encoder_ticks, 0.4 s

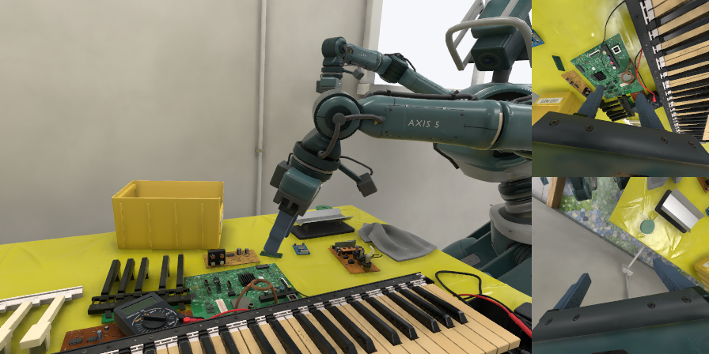R joints 120 0 -100 63 -59 96 -119, 479 41 1036, 0 0 -100, 0 100 0, 110. L joints 33 94 -32 73 99 -72 -15, 409 657 886, 35 1 -94, -7 100 -1, 56. Torso joints 276. Camera 242 1123 1105, 37 -90 -24, -92 -39 3
3416,2052,908,2761,1379,3135,695,110,2425,3117,1684,2883,3174,1226,1873,56,276

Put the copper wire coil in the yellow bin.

3416,2052,908,2759,1379,3135,694,110,2413,3076,1681,2837,3155,1258,1843,56,276
